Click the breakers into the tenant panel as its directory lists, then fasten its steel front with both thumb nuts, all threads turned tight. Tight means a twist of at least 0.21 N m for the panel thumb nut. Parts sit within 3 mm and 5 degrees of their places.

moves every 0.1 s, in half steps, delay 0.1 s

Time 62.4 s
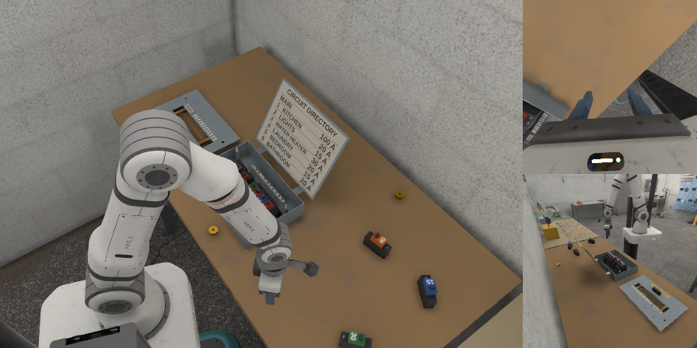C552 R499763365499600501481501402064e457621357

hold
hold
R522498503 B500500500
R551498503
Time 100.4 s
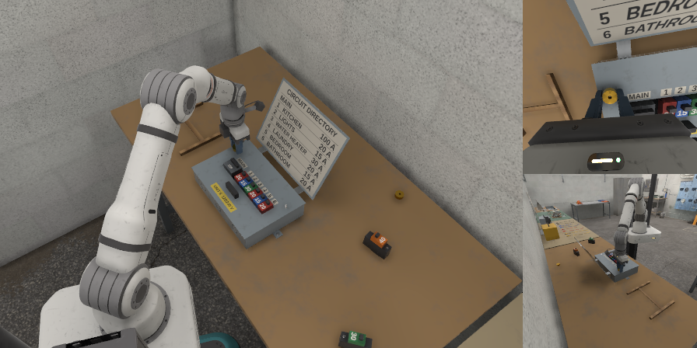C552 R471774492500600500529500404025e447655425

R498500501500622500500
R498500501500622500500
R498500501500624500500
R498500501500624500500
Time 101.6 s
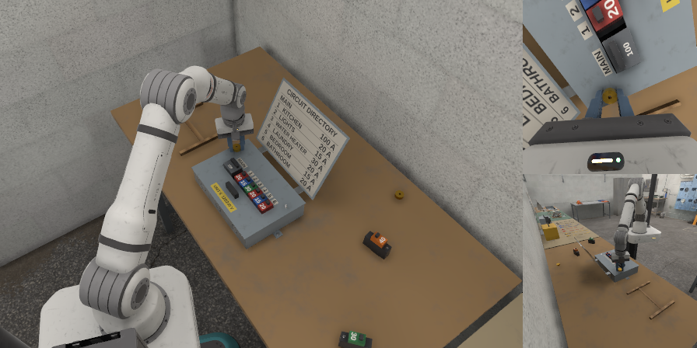C552 R471774492500600500402500479026e447655425

R499498502500432500500
R499500498500396500500
R501500498499380502500
R500500500499378502500
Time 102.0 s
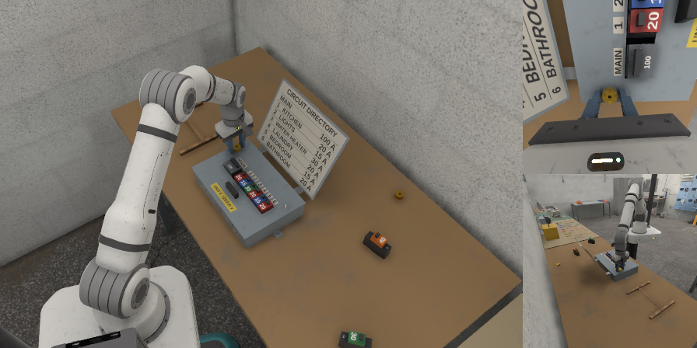C552 R471774492500600500435500424034e447655425

R500500500500376500500
R498500499500376500500
R500498500500376500500
R500500500502376501500
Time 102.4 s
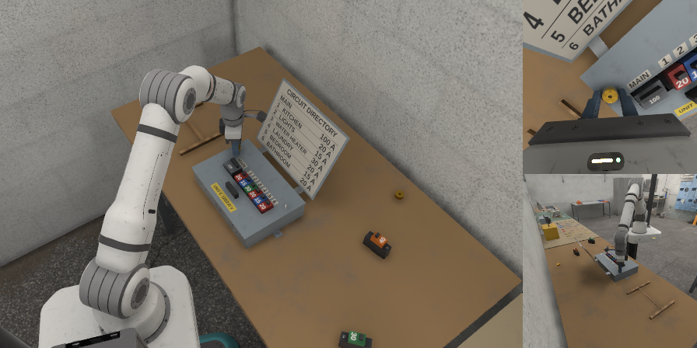C552 R471774492500600500519500402034e447655425

R501500498502376501500
R501500498500378500500
R500498500500378500500
R500500500500376500500
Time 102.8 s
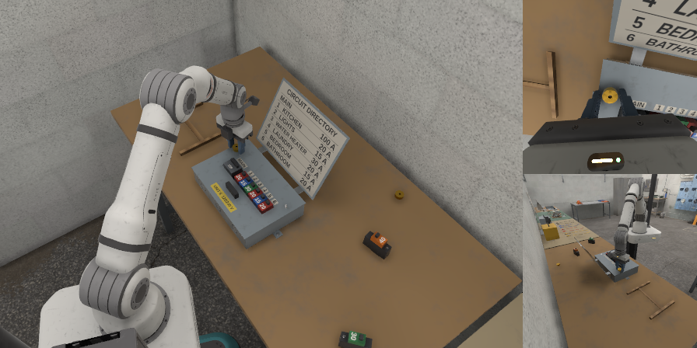C552 R471774492499600500589501454034e447655425

R500500500500376500500
R500500500500376500500
R500500500500376500500
R500500500500376500500
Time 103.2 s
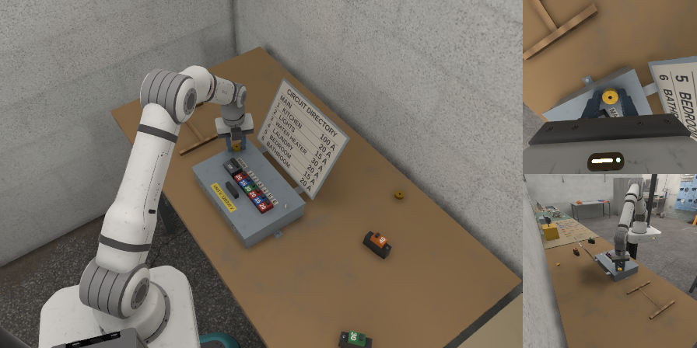C552 R471774492499600500591501541034e447656425

R500498500500378500500
R500498500502378501500
R500500500502376501500
R501500498501376498500
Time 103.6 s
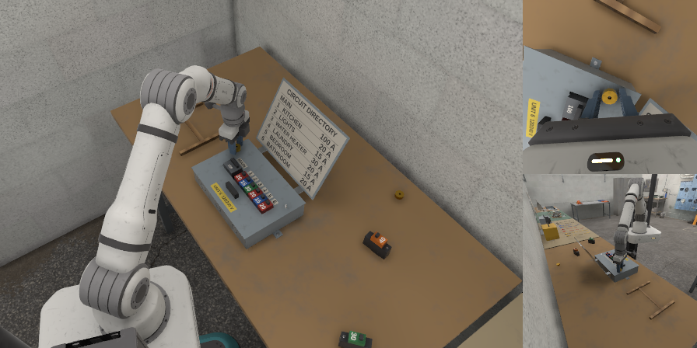C552 R471774492499600500525500597034e447655425

R501500498501376498500
R500500500500376500500
R500500500500378500500
R500500500500386500486
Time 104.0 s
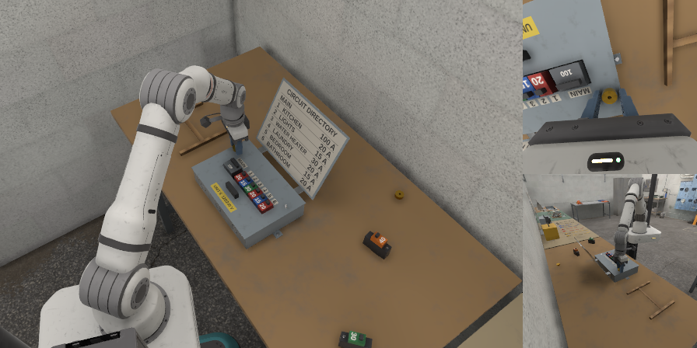C552 R471774492500600500440500580034e447655425

R500498500500426500500
hold
R500500500502496501500
hold
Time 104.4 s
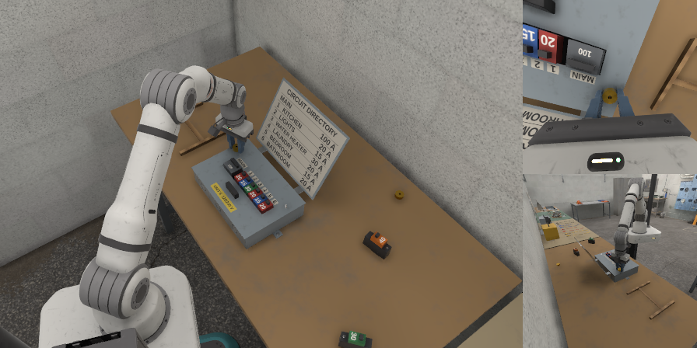C552 R471774492500600500417500556026e447655425

hold
R499500502499508502493
R499500502499550502504
R499500502500596500500
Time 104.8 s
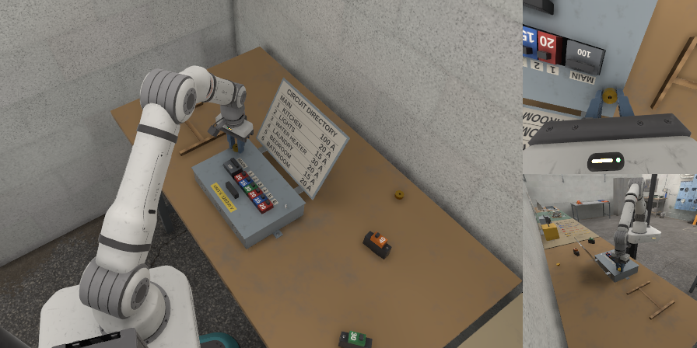C552 R471774492499600500426500567025e447655425

R499500502500620500500
R499500502500624500500
R499500502500626500500
R500500500500626500500
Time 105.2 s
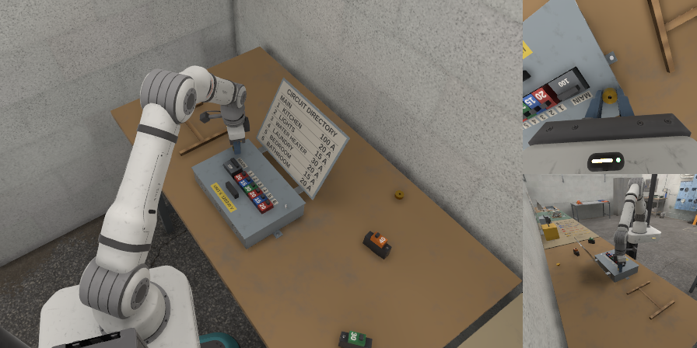C552 R471774492499600500504500600025e447655425

R500500500500626500500
R500500500500624500500
R500500500500624500500
R500500500500624500500
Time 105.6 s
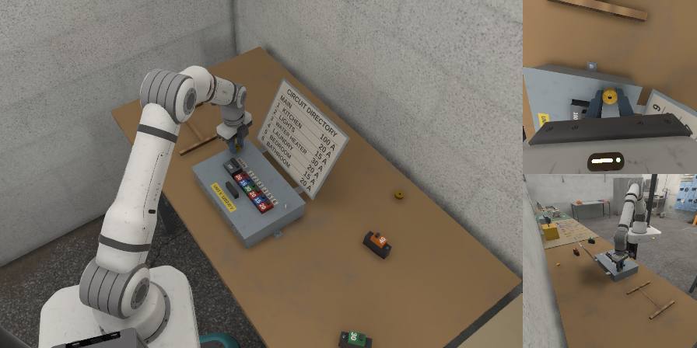C552 R471774492500600500581500559025e447655425

R498500499500624500500
R498500499500624500500
R498500499500624500500
R498500499499624502500
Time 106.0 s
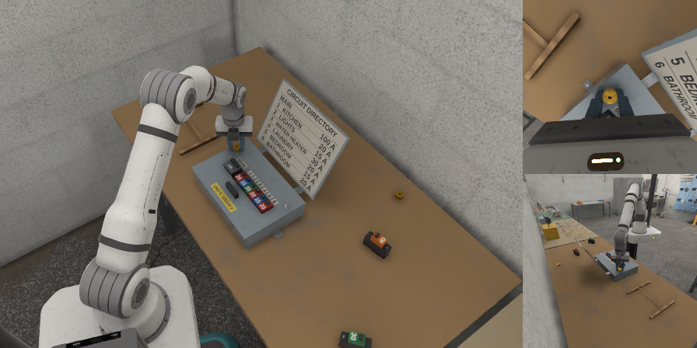C552 R471774492500600500596500473025e447655425

R498500499499622502500
R498500499499622502500
R498500499499624502500
R498500499499624502500
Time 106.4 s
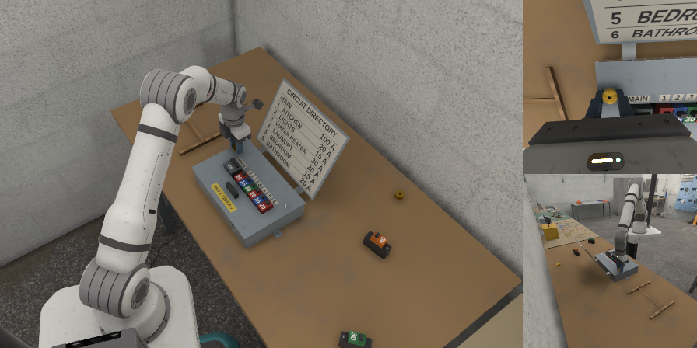C552 R471774492500600500540500408025e447655425

R498500499500624500500
R498500501500624500500
R498500501499624502500
R498500501500624500500
